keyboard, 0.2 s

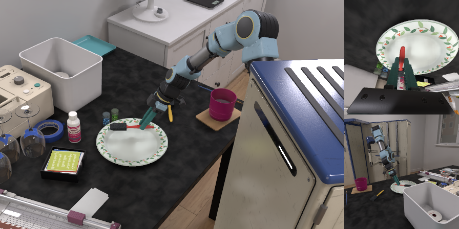R -31 974 1171, -47 88 -4, 14 3 -99, 13. Camera 1032, 5 62 79, 100 -8 0

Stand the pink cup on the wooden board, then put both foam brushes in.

> d12 r37 w8 i5 x13
